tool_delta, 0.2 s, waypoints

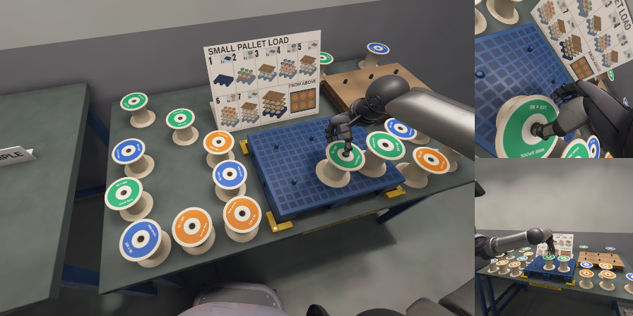R 274 468 368, 15 94 -29, -26 32 91, 57, tips 13 -1 104, 18 70 105, 4 69 105, -11 66 102. Base. Camera 634, 0 82 57, 100 0 0

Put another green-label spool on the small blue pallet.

R500496491500500500498t499504500i500501500m500502500r500505500 B500500500
